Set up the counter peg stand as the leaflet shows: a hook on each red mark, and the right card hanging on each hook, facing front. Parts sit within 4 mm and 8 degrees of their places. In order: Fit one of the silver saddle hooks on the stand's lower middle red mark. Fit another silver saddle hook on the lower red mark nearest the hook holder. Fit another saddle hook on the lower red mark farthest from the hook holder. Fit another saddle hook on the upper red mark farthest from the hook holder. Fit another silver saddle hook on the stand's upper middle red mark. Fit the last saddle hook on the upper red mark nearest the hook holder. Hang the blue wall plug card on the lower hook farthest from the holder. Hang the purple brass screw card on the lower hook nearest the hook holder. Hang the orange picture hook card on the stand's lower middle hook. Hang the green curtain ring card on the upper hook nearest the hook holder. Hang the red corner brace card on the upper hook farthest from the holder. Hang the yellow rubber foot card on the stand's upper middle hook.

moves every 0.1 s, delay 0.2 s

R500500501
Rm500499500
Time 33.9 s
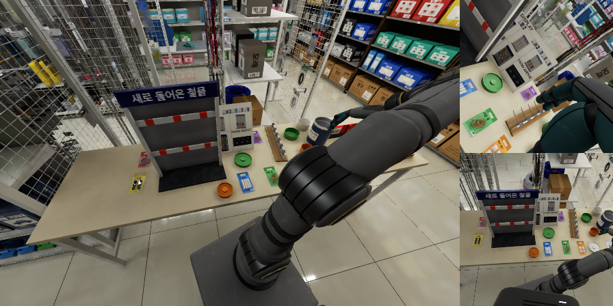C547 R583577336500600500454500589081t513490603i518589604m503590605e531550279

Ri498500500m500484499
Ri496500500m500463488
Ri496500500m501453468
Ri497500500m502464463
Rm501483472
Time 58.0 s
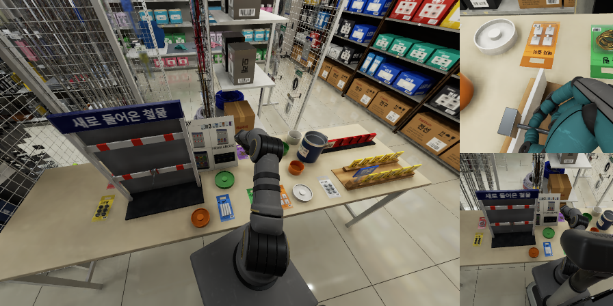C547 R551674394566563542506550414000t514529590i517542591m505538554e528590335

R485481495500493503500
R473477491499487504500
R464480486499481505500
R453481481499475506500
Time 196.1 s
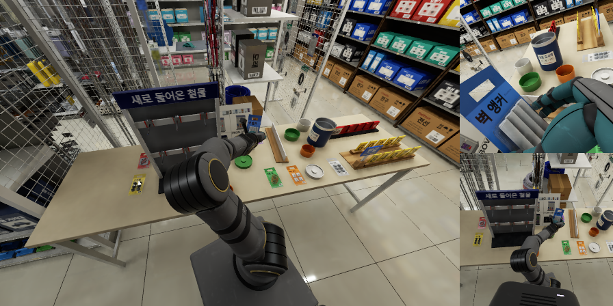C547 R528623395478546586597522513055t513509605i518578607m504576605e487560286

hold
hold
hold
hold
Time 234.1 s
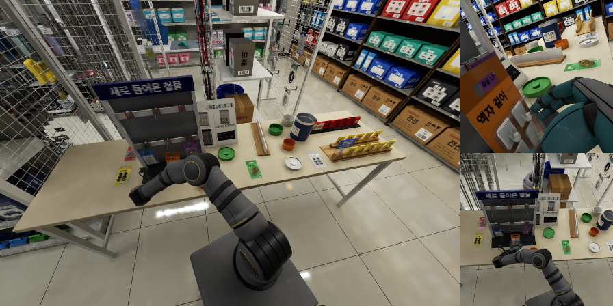C547 R429659373479537591598502521055t513504605i518571605m504572605e477599319

R489499517506499500500
R495499513
hold
hold
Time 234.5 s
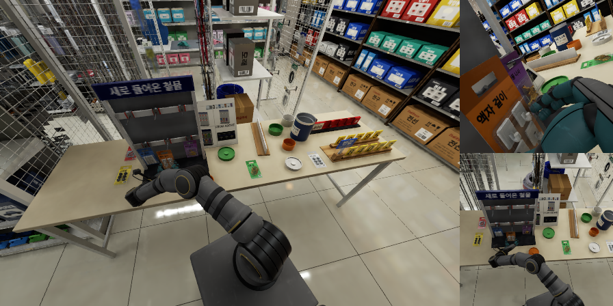C547 R423658378478528594597500523055t513504605i518571605m504572605e473606316

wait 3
R502500501
Rt500515499i499490499m500496500
hold
hold
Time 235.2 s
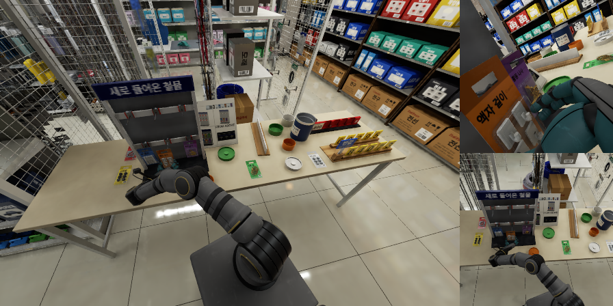C547 R423658378478528593597500523055t513504605i518571605m504572605e473606317

R504503504502499501500
R506506508504498502500
R505507514
R502504518502499501500
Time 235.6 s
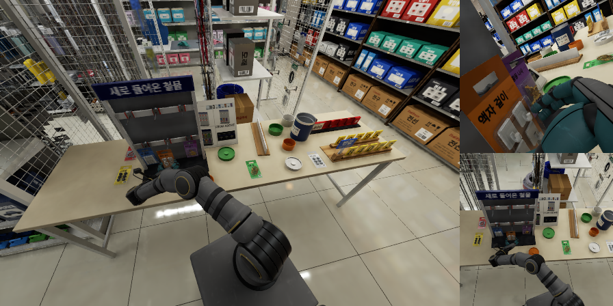C547 R424659379477527594597500524055t512504605i517571605m504572605e473606317

R499502522
R497501524
R497501522
R497501518
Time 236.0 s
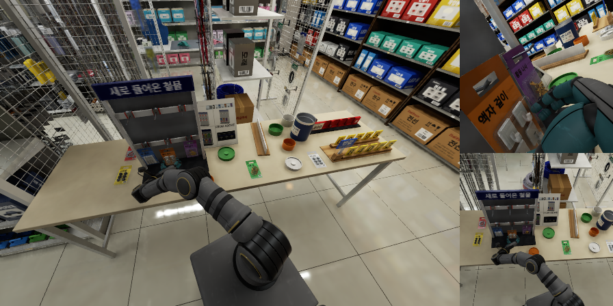C547 R424661386476524594597500525055t512504605i517571605m504572605e473610318

R499503511
R500504505
R501503501
hold
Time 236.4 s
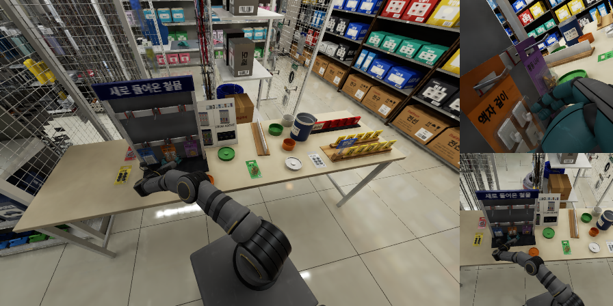C547 R423662392476524594597500525055t512504605i517571605m504572605e472614317

hold
hold
R500498501
R500496501
R500495502
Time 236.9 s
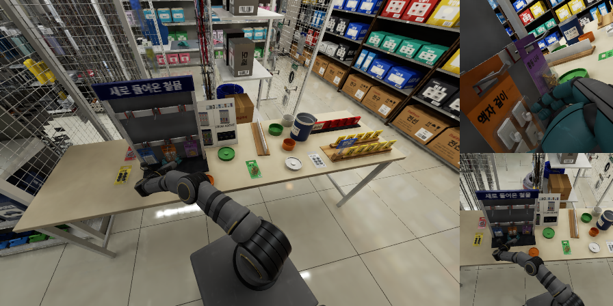C547 R423662392476524594597500525055t512504605i517571605m504572605e472615317

R500497503
hold
R501501502
R501502501
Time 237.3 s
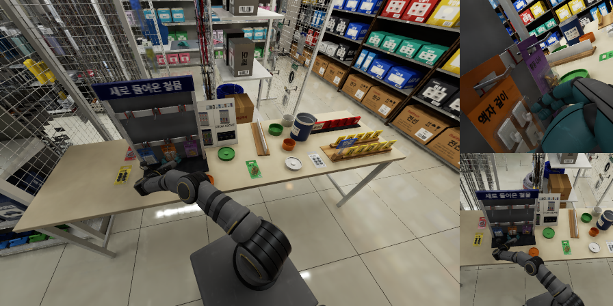C547 R423661392476524594597501525055t512504605i517571605m504572605e472614317

R501503501
hold
R501501500
hold
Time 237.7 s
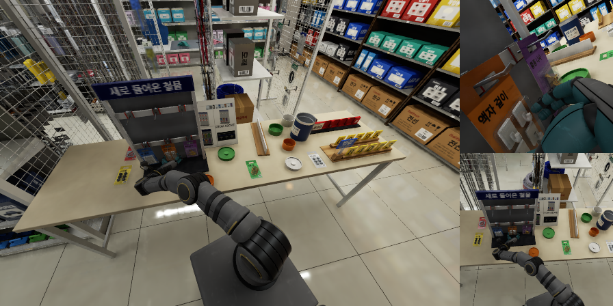C547 R423662393476524594597500525055t512504605i517571605m504572605e472616317

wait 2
Rt500507500i500495500m500498500
Rt499500500i499500500m499500500
Rt500499500i500501500m500501500
Rt500499500i500502500m500502500
Rt500498500i500502500m500503500
Rt500498500i500503500m500503500
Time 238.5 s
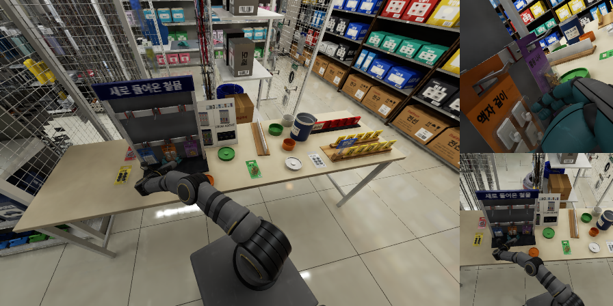C547 R423663393476524594597500525059t513502604i517573605m503574605e472615317

Rt500495500i500507500m500506500
Rt500497500
Rm500504500
hold
R502499495
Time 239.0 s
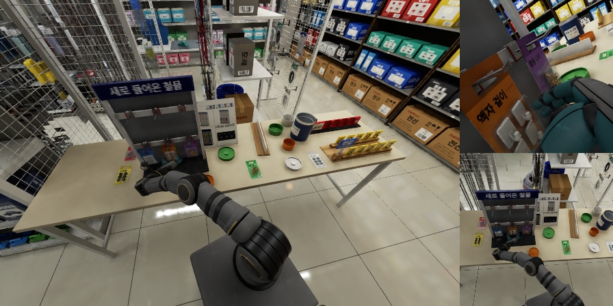C547 R423663393476524594597500525069t513498604i517580605m503580605e472616317

R504499485
R510499474499500499500
R517500465497500499500e511473510
R531500466493501498500e520465515
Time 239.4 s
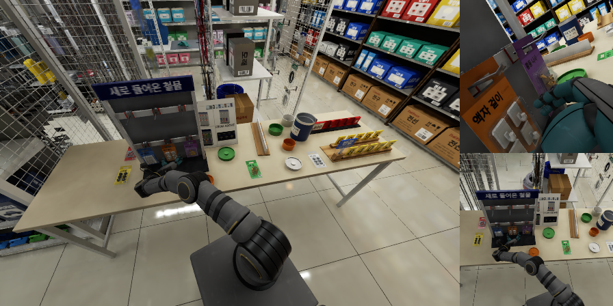C547 R424662388475524594597500525070t513498604i517580605m503580605e473612318

R547500475487501497500
R560499487482501496500
R566499497479501495500
R568500504477502495500
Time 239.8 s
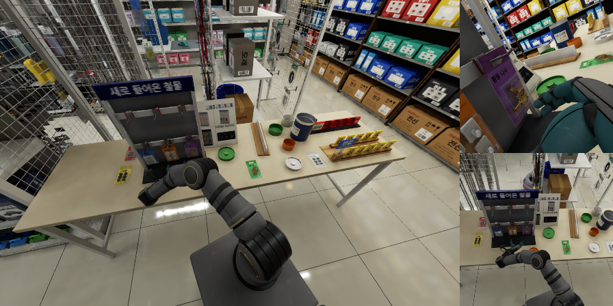C547 R438663378477537590597500525070t513498604i517580605m503580605e483597324

R567500509477502495500
R568500511477502495500
R567500512477501494500
R567501512477501494500e550474496
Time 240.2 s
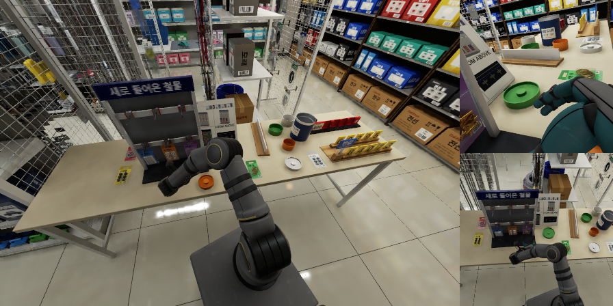C547 R459664379480559578597501524070t513498604i517580605m503580605e497586328

R566501512477501494500e548479494
R566501513477502495500
R566500513477501495500
R566501513477501495500
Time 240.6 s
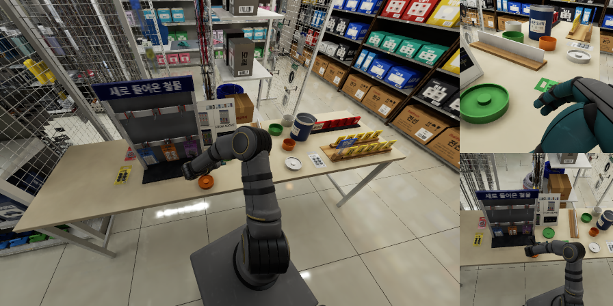C547 R486665383487582556598501522070t513498604i517580605m503580605e519574326

R566501512477501494500
R566503513477501494500
R566504513478501494500e529508501
R563508512479501495500
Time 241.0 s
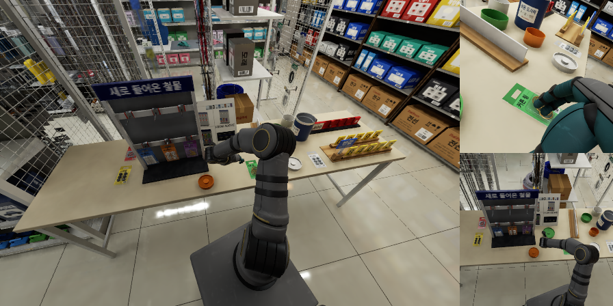C547 R510666387493595530598500520070t513498604i517580605m503580605e530571323

R558513511480501496500
R546518509484500496500
R532523506489500497500
R518521503494500498500
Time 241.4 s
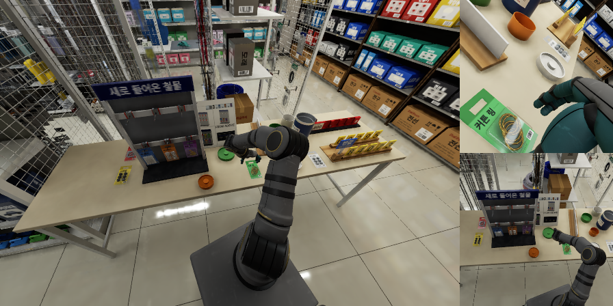C547 R530670390498600508598500519070t513498604i517580605m503580605e537575324

hold
R502504501
hold
hold
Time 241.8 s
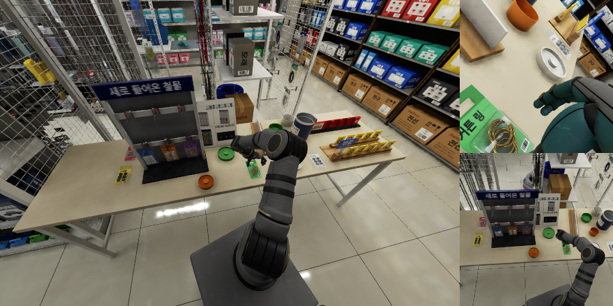C547 R536676390500600500598500519070t513498604i517580605m503580605e540581328

hold
hold
R499499500
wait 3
R499510500
R499520500
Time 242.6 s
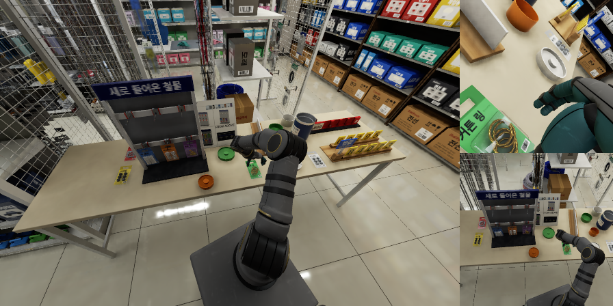C547 R536676390500600500598500519070t513498604i517580605m503580605e540581328

R499528500
R500529500499501500500
R500524500
R500519500500500500500
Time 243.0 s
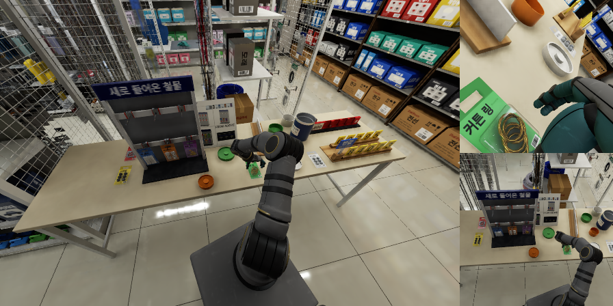C547 R536684390500600500598500519070t513498604i517580605m503580605e539586331

hold
R500505500
hold
R500500500
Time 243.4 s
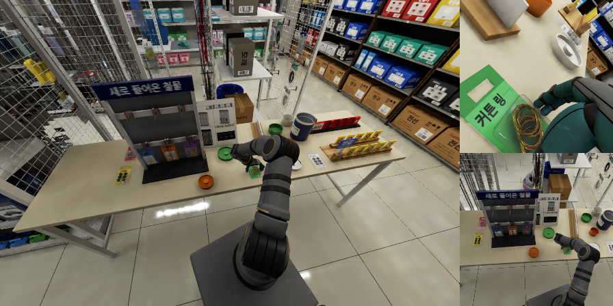C547 R536689390500600500598500519070t513498604i517580605m503580605e538589332

hold
Rt500503500i500497500m500497500
Rt500505500i500495500m500495500
Rt500505500
Rt500505500i501495500m500495500
Rt500505500i501495500m500495500
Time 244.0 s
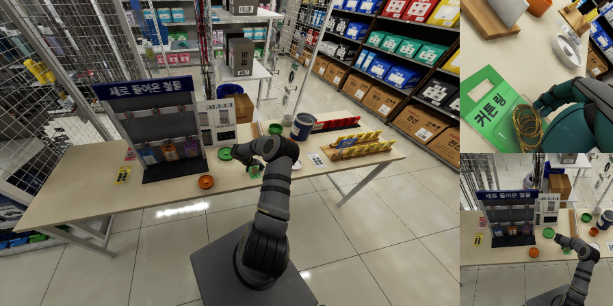C547 R536689390500600500598500519061t513502604i517576605m503576605e538590332

Rt500505500i500495500m500495500
Rt500501500i500499500m500500499
Rt500506500i500497500m500499499
Rt500512500i500493500m500497500
Rt500515500i500491500m500495500
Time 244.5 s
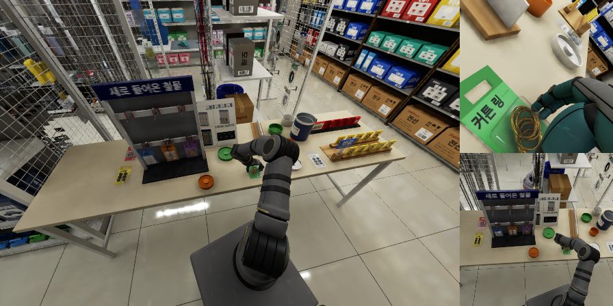C547 R536689390500600500598500519057t513504604i518573605m503574605e538590332

R500499500
R500497500t501515499i499490500m500494499
R500494500
R500488500
R499481500
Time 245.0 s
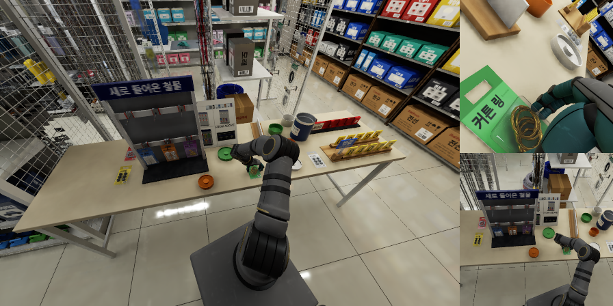C547 R536689390500600500598500519055t513506605i518573605m503573605e538589332

R494470501502501501500
R486461502505501501500
R470459503510502501500e492477489
R453462504515504502500
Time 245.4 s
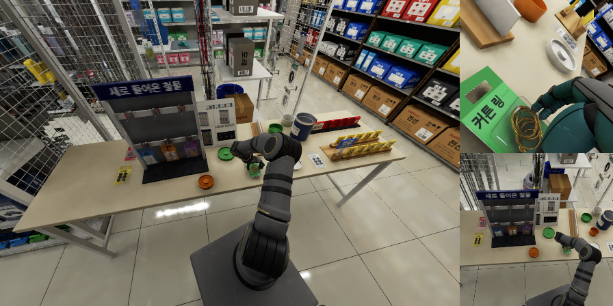C547 R535681391500600501598500518055t513506605i517573605m503573605e538583329

R440470504519505502500
R433477503521505503500
R430483499522506504500
R428484496522506505500
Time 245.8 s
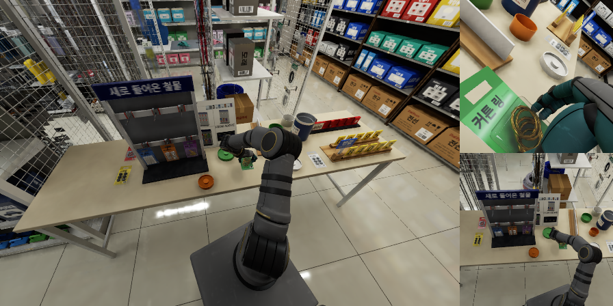C547 R521669392498598517599499514055t513506605i517573605m503573605e533577327

R430482490523506505500
R432477486524505506500
R439471482526503506500e470492491
R445465479528501506500e474490488
